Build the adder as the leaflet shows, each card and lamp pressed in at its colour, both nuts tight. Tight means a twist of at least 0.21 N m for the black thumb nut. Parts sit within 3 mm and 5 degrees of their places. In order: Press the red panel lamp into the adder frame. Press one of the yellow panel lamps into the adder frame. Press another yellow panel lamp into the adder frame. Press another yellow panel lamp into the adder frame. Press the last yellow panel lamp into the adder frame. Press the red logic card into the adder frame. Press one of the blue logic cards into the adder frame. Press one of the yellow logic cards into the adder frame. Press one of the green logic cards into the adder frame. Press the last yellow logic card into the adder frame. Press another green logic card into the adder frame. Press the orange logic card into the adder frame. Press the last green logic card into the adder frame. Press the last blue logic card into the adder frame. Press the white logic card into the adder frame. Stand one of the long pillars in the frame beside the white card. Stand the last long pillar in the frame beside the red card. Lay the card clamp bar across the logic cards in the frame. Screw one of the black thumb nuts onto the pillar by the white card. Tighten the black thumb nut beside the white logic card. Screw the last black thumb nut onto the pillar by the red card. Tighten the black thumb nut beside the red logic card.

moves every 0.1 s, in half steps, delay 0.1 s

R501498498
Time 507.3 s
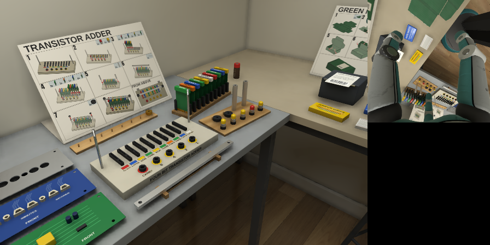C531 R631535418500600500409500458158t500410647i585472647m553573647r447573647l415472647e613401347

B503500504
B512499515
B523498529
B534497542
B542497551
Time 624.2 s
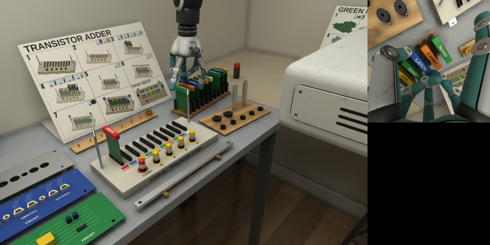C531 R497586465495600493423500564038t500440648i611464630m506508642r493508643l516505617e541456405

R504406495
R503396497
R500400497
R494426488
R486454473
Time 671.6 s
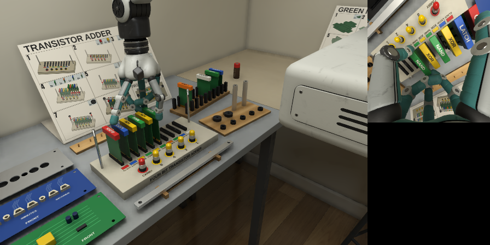C531 R468586410502599487430511570037t500440648i611464629m506507642r494507642l516505617e523447380

R503522500
R506516499
R506508499
R506502499
R504500498
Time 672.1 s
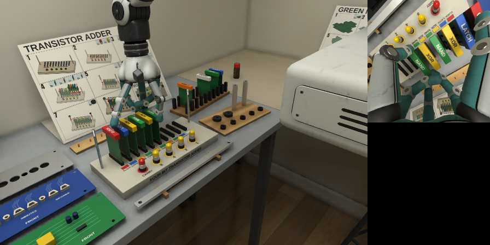C531 R468586410503599487430512570036t500439648i611464629m506506641r494506641l516505617e523448380

hold
hold
Rt500502500m500500498r499501498
Rt500475496m506508500r494508500
Rt500468493r494508500
Rt500469492m506508500r494508500
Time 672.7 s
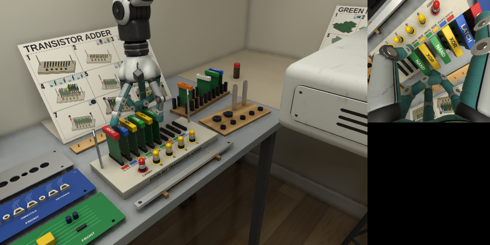C531 R468587410502599487430511570049t500428647i611464629m508510641r492510640l516505617e523448380

Rt500495499m506509502r495508503
Rt500512504m502504504r498504504
Rt500517505m499500503r501500503
Rt500512503m498498503r502498503
Rt500506501m498498502r502498502
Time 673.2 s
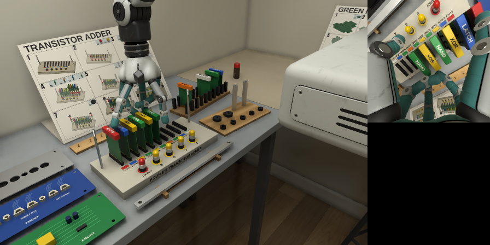C531 R468587410502599488430510570065t500422646i611464629m513517644r487517644l516505617e523447380

hold
Rr500500501
Rt500501500
R503494500
R503472500
R505444504
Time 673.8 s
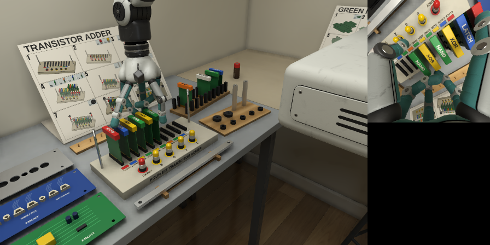C531 R468586410502599488430510570060t500426646i611464629m512516646r488517646l516505617e523447380

R512420520500498500500
R521410540502498501500
R531426566502498504500
R540450587502496504500
R545468601502494504500
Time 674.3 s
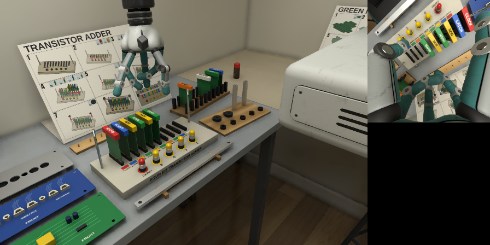C531 R473567420500599489428508569060t500426646i611464629m512516646r488517646l516505617e534437380

R546476602505496504500
R548486603505496504500
R549496602505496504500
R547516600503496505500
R544538592503496505500
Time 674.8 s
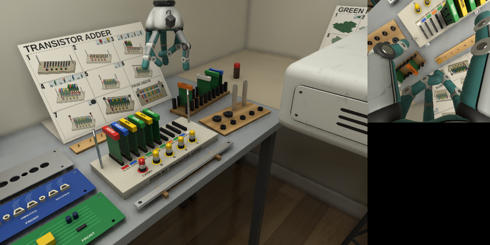C531 R485563448497600491425503566060t500426646i611464629m512516646r488517646l516505617e540441391

R533566571505496504500
R523580547
R512572523
R505548507502500501500
R501522498
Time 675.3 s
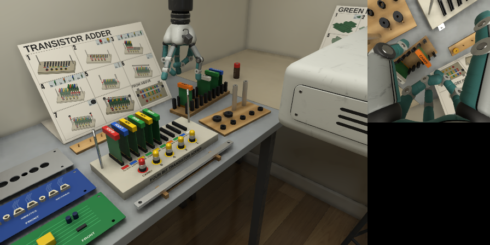C531 R492581462495600493423501564060t500426646i611464629m512516646r488517646l516505617e539453402

R503506497
hold
hold
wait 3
R500498497
hold
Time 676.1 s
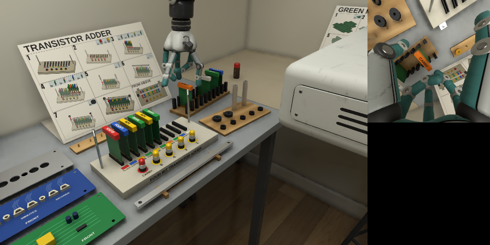C531 R492582462494600493424500564060t500426646i611464629m512516646r488517646l516505617e539453402

hold
hold
R502510501
R499522502500502500500
R497524503500504500500
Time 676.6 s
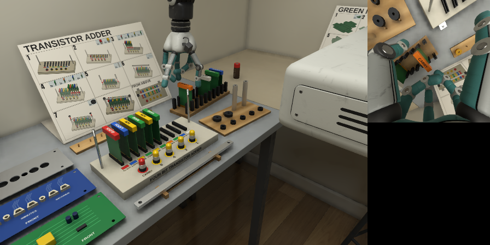C531 R491585462495600493424500565060t500426646i611464629m512516646r488517646l516505617e538455402

R499518502
R502510501
hold
hold
R501498498
Rt500515500m494492499r506492499
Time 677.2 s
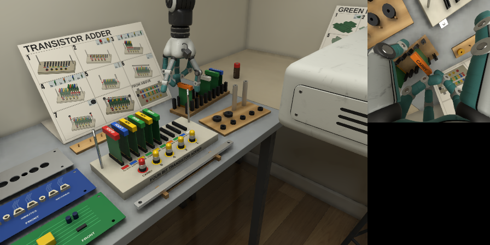C531 R491588462494600493425500566060t500426646i611464629m512516646r488517646l516505617e538457403

Rt500527500m489485490r511485490
Rm489484489r511484489
Rt500516500m488484487r512484487
Rt500526497m489485486r511485486
Rr512485486
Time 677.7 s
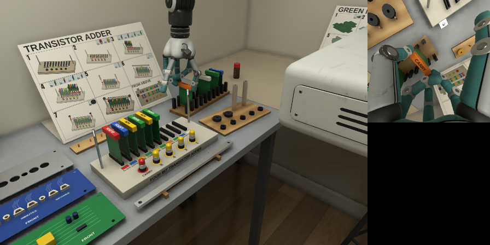C531 R491588462495600493425500566037t500439647i611464629m506507642r494507642l516505617e538457403

Rm489486487
hold
hold
Rr511486487
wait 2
R504478498
R505456497
R505432497
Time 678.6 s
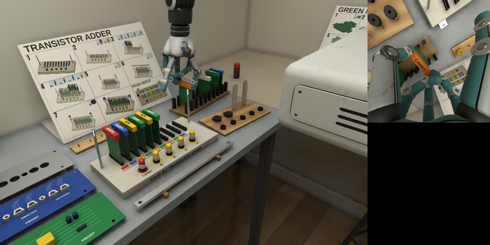C531 R491584462495600494425500566037t500440648i611464629m506508642r494508642l516505617e539454402

R503424493
R495430478500502500500
R487448459498502499500
R476468434497502497500
R468482415495504496500
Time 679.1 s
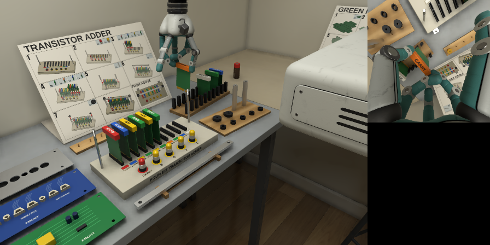C531 R488569454495600493426501567037t500440648i611464629m506508642r494508642l516505617e540443394

R464490404497504497500
R464490404497504497500
R466490403497504497500
R467492404495506496500
R469492411
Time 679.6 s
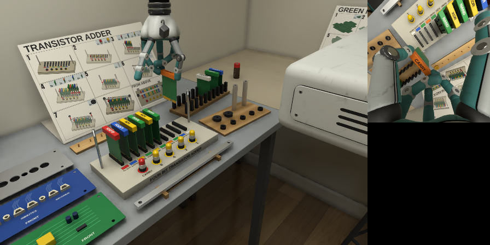C531 R478566428498600491429505570037t500440648i611464629m506508642r494508642l516505617e536437382

R472496420497504497500
R481512441
R489532463
R497540482497500500500
R501534493
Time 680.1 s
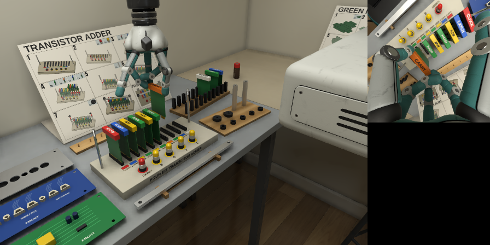C531 R473572414499599489430507571037t500440648i611464629m506508642r494508642l516505617e531438377

R503518500
R504504501500500500500
hold
hold
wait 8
R503518500500498497500
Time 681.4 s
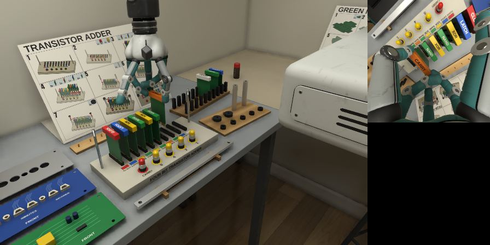C531 R473574414499599489430508571037t500440648i611464629m506508642r494508642l516505617e530439378

R501538498501498496500
R501544498
R500536500
R503528500500500500500
R503524500
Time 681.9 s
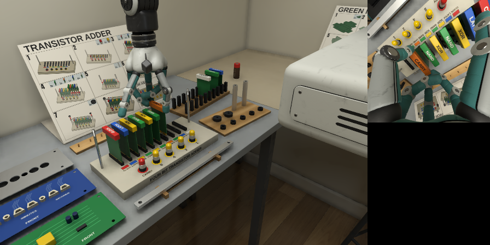C531 R473584414502599489430509570037t500440648i611464629m506508642r494508642l516505617e526445381

R503522500
R503528500
R504524501
hold
R504508498
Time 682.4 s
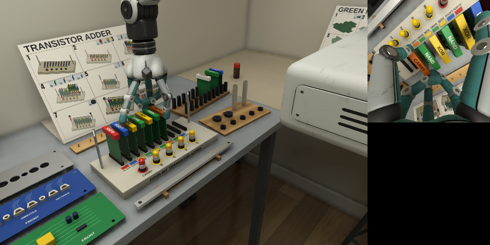C531 R472586414503599488430510570036t500438647i611464629m506506640r494506640l516505617e524447382

R504502498
R504502498
hold
hold
Rt500485499m506508500r494508500
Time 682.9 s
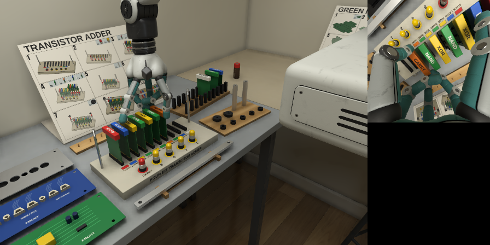C531 R472586414502599488430510570036t500439648i611464629m506506641r494506641l516505617e525447382

Rt500474496
Rt500469493m506508500r494508500
Rt500483496m507511502r493511502
Rt500504501m504506504r496506504
Rt500514504m500502504r500502504
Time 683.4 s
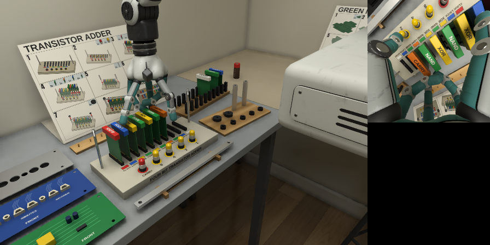C531 R473587414502599489430509570071t500411643i611464629m513516641r487516641l516505617e525447382

Rt500513504m497498503r503497503
Rt500508502m498498503r502498503
Rm499499502
hold
hold
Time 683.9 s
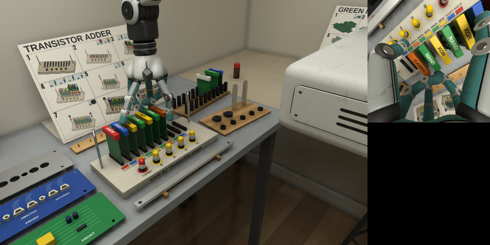C531 R473587414502599489430509570061t500426647i611464629m512517646r488517646l516505617e525447382

hold
R503474500
R505446504
R511422514
R520414529500498500500
R531426556502498501500
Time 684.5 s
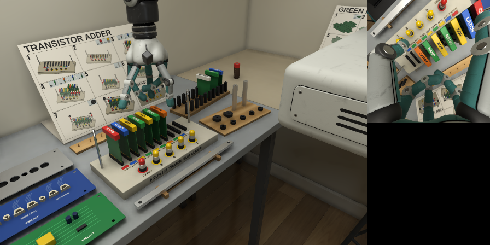C531 R474572417501599489429509570061t500426647i611464629m512517646r488516646l516505617e531439379

R544448577502498501500
R549468589500498503500
R552476591502496504500
R554486593
R554496593502498501500
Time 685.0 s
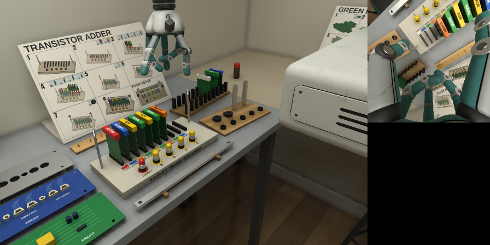C531 R487564440499600490427506568061t500426647i611464629m512517646r488516646l516505617e540437386

R551504593503498503500
R551508593503496503500
R552510594503496503500
R552510594503498503500
R554510593503498503500
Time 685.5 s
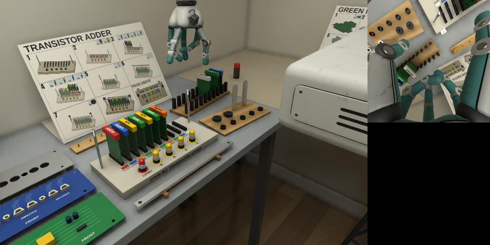C531 R499566462497600492426504567061t500426647i611464629m512517646r488516646l516505617e545443396

R552512591503496503500
R552516591502496504500
R549522586
R540544568502498501500
R528564548
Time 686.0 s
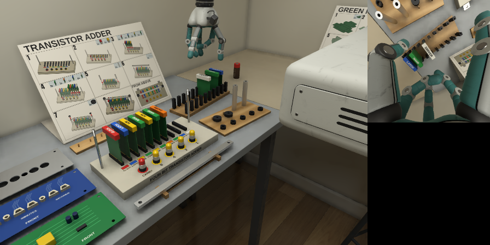C531 R513572488495600492424501564061t500426647i611464629m512517646r488516646l516505617e551458411

R514560524
R505542507
R500518497
R501506496502500501500
hold
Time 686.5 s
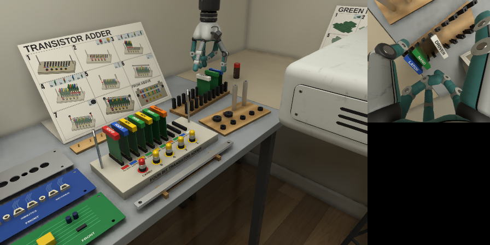C531 R515582491495600493423500564061t500426647i611464629m512517646r488516646l516505617e551465415

hold
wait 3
R498496496
hold
R500498497
hold
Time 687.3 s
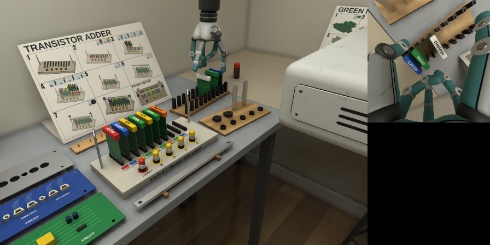C531 R515582491495600493423500564061t500426647i611464629m512517646r488516646l516505617e551465415

hold
R504510498500502500500
R506522499500504500500
R506524499
R506518499502502501500
R505510497
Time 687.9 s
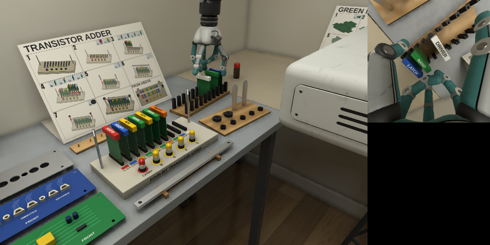C531 R515586491494600493425500566061t500426647i611464629m512517646r488516646l516505617e551467416

hold
hold
Rt500516500m494492500r506492500
Rt500527499m489485490r511485490
Rt500524499m488484489r512484489
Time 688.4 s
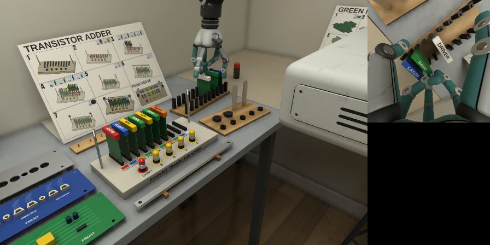C531 R516588491494600494425500566051t500434647i611464629m510514647r490514647l516505617e551468416

Rt500515499m488484487r512484487
Rt500525497m489485487r512485487
Rm489485486r512485486
Rm489486487r511486487
hold
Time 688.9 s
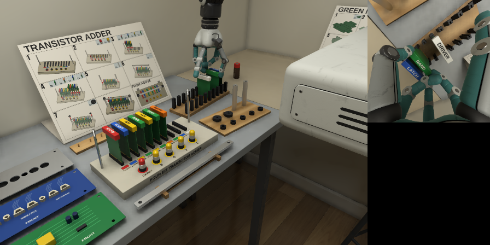C531 R516588491494600494425500566037t500440648i611464629m506508643r494508643l516505617e551468416

hold
R501478498
R503454497
R504426495
R505408494
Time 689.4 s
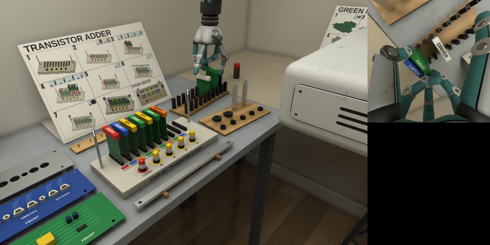C531 R516582490494600494425500566037t500440648i611464629m506508643r494508643l516505617e552462414

R499396492
R493394484498502499500
R477412458
R466434431498502499500
R455458412497502497500
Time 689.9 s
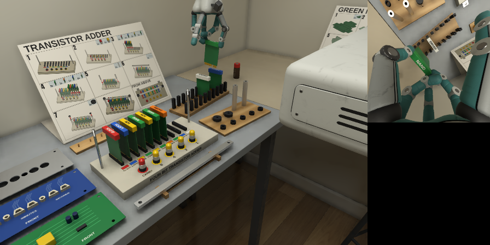C531 R513557484494600494426500567037t500440648i611464629m506508643r494508643l516505617e553446403

R450472406497502497500
R450480403497502497500
R450480403497502497500
R450480403497504497500
R450480403
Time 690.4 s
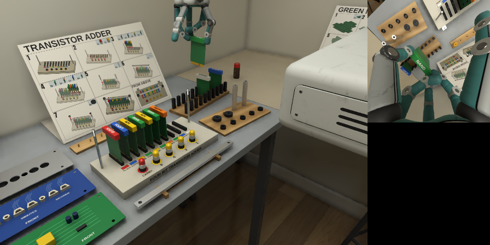C531 R499550459497600492427503568037t500440648i611464629m506508643r494508643l516505617e548435389

R450482403497502497500
R452488404497502497500
R453508405496502499500
R457530411496502499500
R462554420
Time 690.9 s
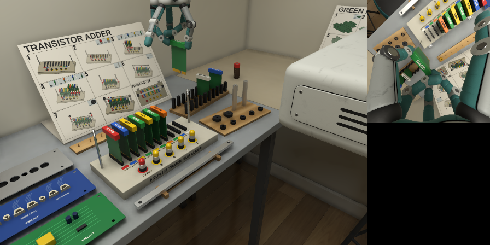C531 R485550434498600490429506570037t500440648i611464629m506508643r494508643l516505617e544430378

R466572431498502499500
R473584445
R482586459497502500500
R492568475
R499544492
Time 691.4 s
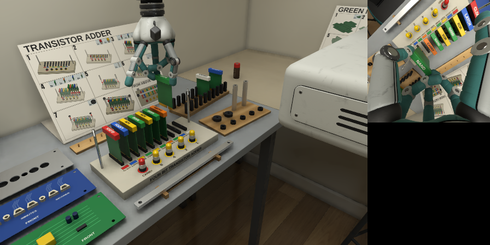C531 R477570419500599488430508571037t500440648i611464629m506508643r494508643l516505617e533437379

R503520497
hold
hold
hold
hold
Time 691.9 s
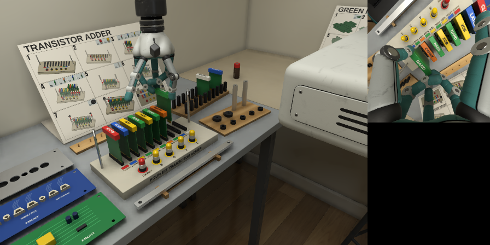C531 R477574418499599488430508571037t500440648i611464629m506508643r494508643l516505617e532439380

hold
hold
R505498504
hold
R504498501
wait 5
R503518500503500497500
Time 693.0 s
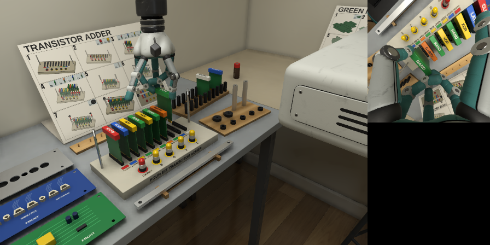C531 R477574418499599488430508571037t500440648i611464629m506508643r494508643l516505617e532439380

R501538498504500495500
R501544498
R503536500
R506528499
R503524500500500500500
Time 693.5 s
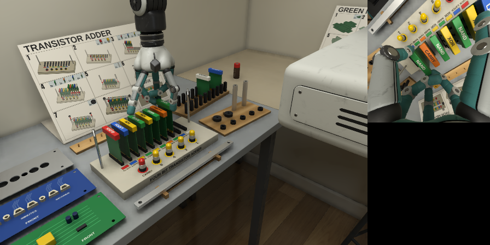C531 R477584418502599490430508571037t500440648i611464629m506508642r494508642l516505617e528444383

R503522500
R503528500
R504526498
R505518497
R504504498
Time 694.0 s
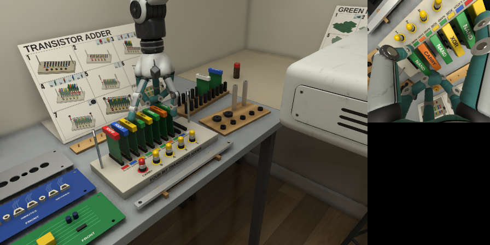C531 R477587419502599489431509571035t500439648i611464629m505506640r496506640l516505617e527447384

R504496498
hold
R504498498
hold
hold
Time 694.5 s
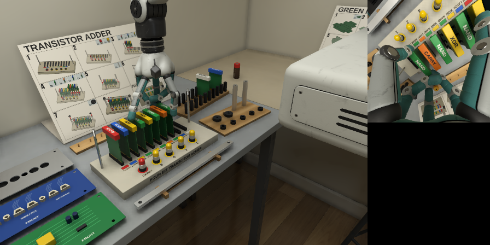C531 R477586418502599490431509571036t500439648i611464629m505507641r496507640l516505617e527446384

Rt500483499m506508500r494508500
Rt500471495
Rt500464491m506508500r494508500
Rt500481495m507510502r492511503
Rt500506501m503505504r496506505
Rt500517505m501501504r499501504
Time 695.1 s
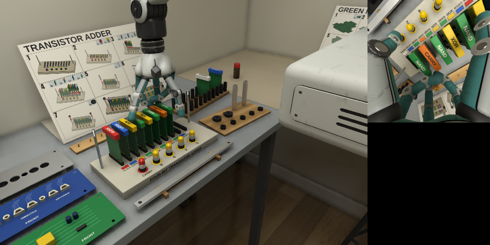C531 R477587418502599490431509571074t500407642i611464629m512517642r488517641l516505617e527446384

Rt500516504m498498503
Rm499498502r501498502
Rt500504501
Rm500500501
hold
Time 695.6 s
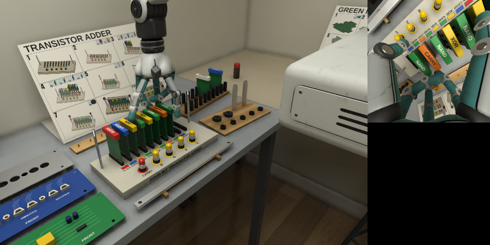C531 R477587418502599490431509571061t500426647i611464629m513517646r488517646l516505617e527446384

Rr500499500
R503494500
R503470500
R505446504
R517432524500498500500
R529434550502498501500
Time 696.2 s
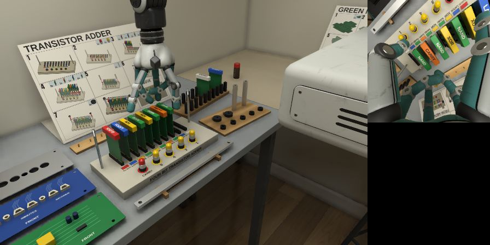C531 R478577420502599490430508571061t500426647i611464629m512517647r488517646l516505617e531441382

R542450575500498503500
R551470590500496503500
R554486598500496503500
R556496599503496503500
R557502601503498503500
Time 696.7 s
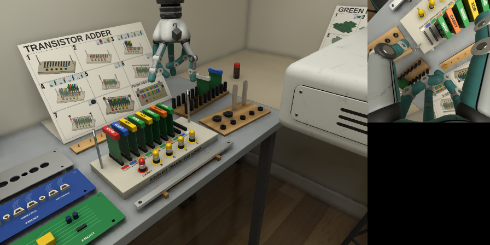C531 R491570443499600491428506569061t500426647i611464629m512517647r488516646l516505617e540440390

R556502599503498503500
R556504599503496503500
R556504599503496503500
R556506599502496504500
R556504599
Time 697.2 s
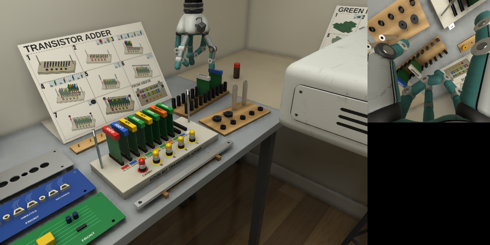C531 R506572470497600492425503567061t500426647i611464629m512517647r488516646l516505617e547449403

R556504599503496503500
R554508595503496503500
R547522582
R538536564502498501500
R521542538
